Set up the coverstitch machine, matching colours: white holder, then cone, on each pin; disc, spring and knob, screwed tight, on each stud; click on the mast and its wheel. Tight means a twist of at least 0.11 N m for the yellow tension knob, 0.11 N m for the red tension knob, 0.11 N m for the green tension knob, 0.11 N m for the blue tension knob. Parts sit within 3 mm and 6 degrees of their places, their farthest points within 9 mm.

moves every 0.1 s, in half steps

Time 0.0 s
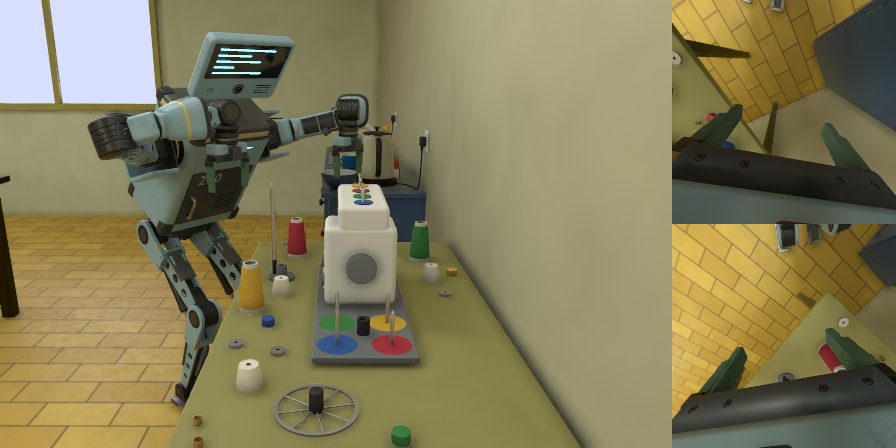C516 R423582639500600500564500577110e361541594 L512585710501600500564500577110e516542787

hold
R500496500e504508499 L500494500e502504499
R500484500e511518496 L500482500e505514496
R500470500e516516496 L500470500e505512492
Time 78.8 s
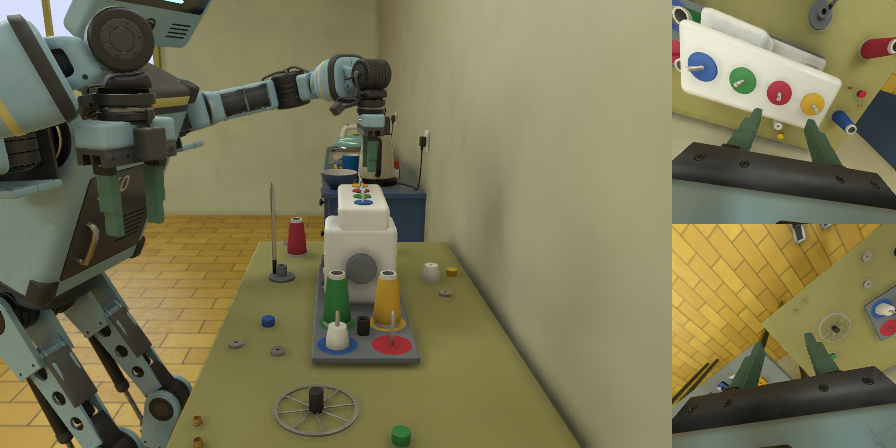C516 R437547417500600501543499590056e371524391 L521557579501600501488499599059e469513633

L524508604500486500500e474510552
L524512604500486500500e473514548
L524514604500486500500e475512543
L524516606500486500500e478512538
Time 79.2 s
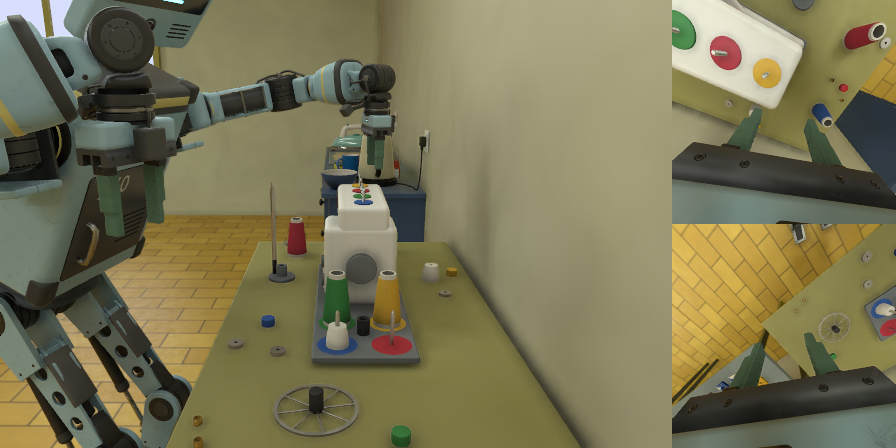C516 R437548417500600501543499590056e371524391 L526560603500600500478500597059e463515644

L524524604502486499500e478512534
L522528601502486499500
L523536598500486500500
L523546596500486500500
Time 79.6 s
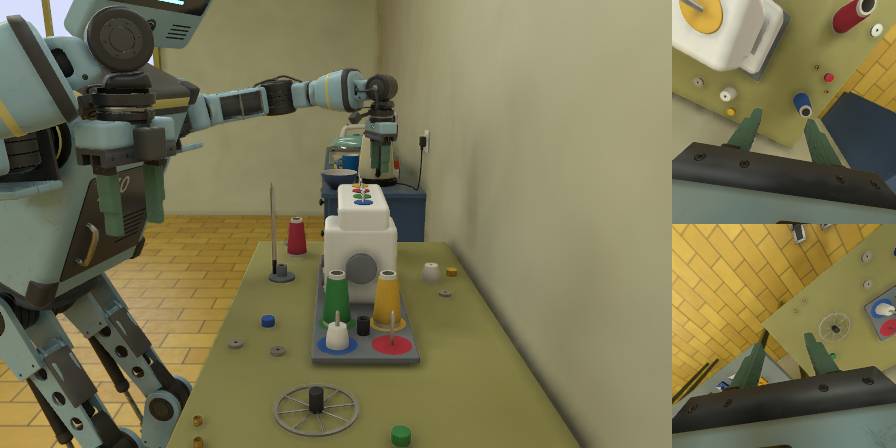C516 R437547417500600501543499590056e371524391 L531567625500600500468500595059e459519650

L520558589500488500500
L518568579500488500500
L515582563502486499500
L511590547501486497500
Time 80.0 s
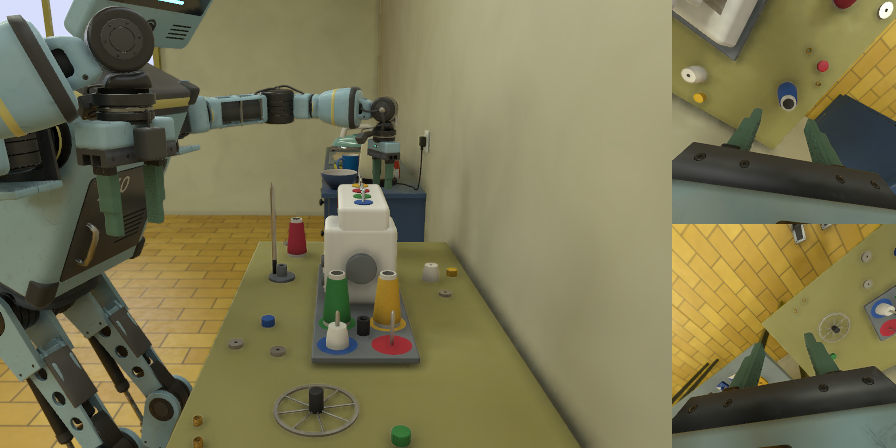C516 R437548417500600501543499590056e371524391 L535583640500600501458499591059e458525652

L506584528499488498500
L502572512500490500500
L501550502
L500532500
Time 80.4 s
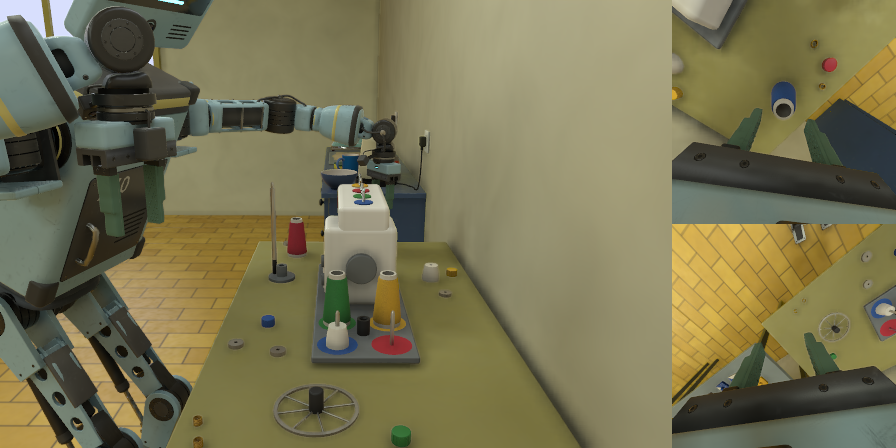C516 R437548417500600501543500590056e371524391 L535597643500600501453499588059e459531651

L500514500
hold
L499500498
hold
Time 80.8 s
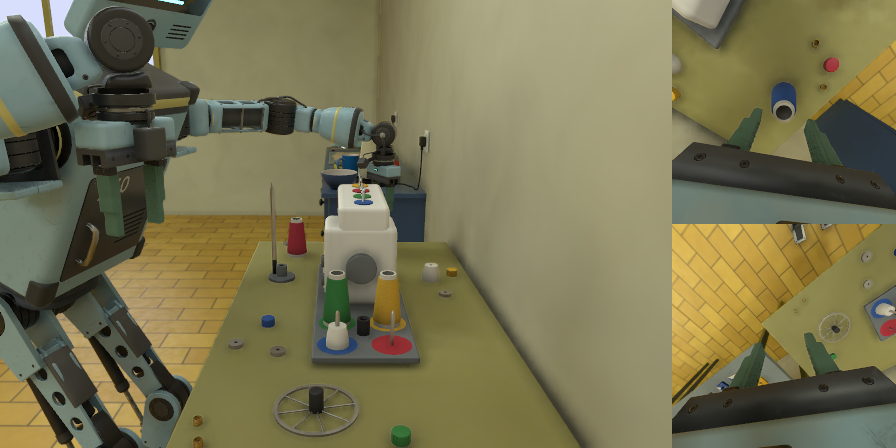C516 R437548417500600501543500590056e371524391 L535598643500600501453500589059e459532651

L500500500
hold
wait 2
L500518500
L500538500e504506494
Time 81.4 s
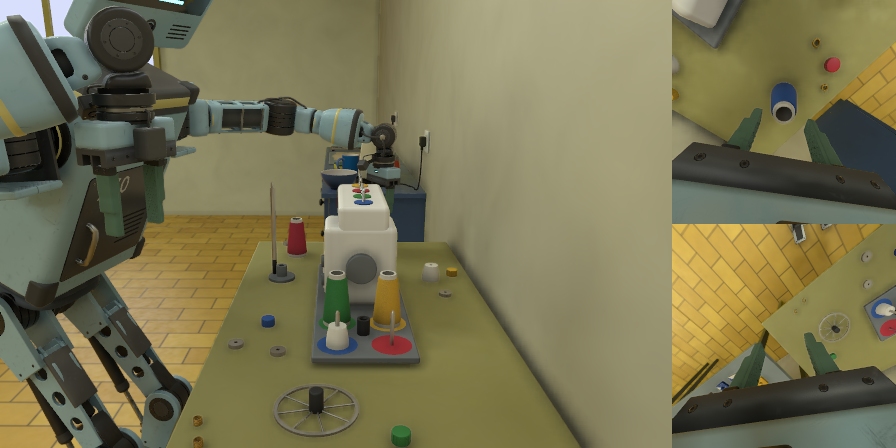C516 R437548417500600501543500590056e371524391 L535601643500600501453499589059e459532651

L500550500
L502546499
L500540500
L500528500
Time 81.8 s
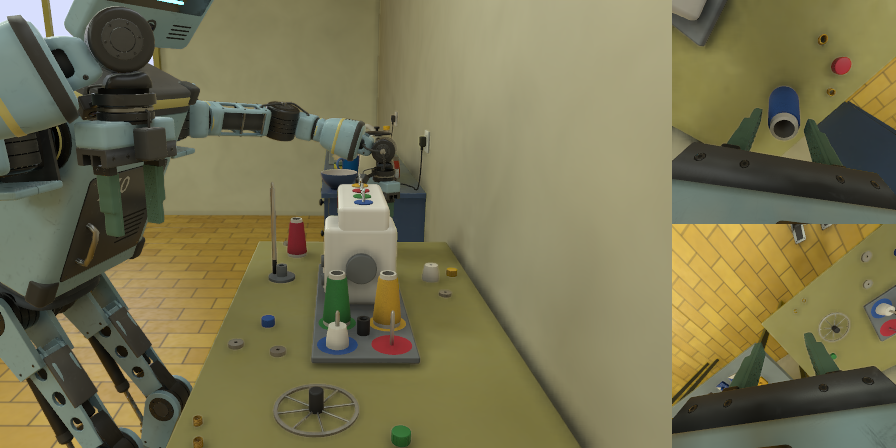C516 R437548417500600501543500590056e371524391 L535610643500600501454499589059e460535649

L500514500
hold
hold
L500500500500500500460
L500500500500500500460
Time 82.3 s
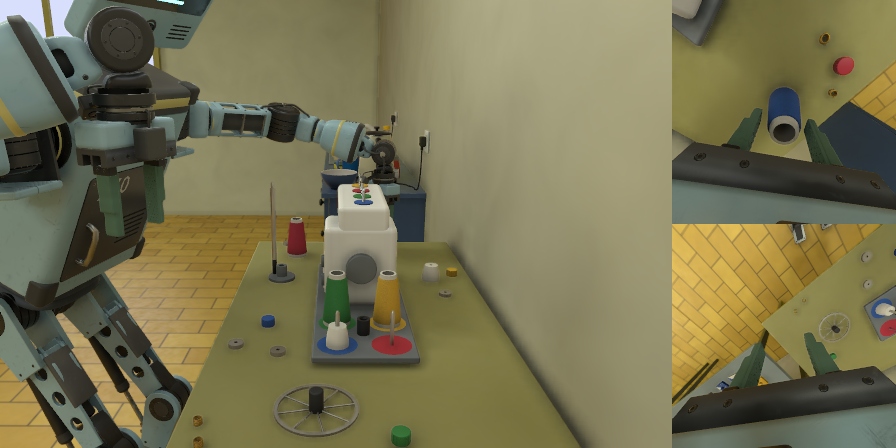C516 R437548417500600501543500590056e371524391 L535611643500600501454500589055e461536649

L500500500500500500460
L500500500500500500460
L500500500500500500490
L500500500500500500490
L500500500500500500490
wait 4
L500478500
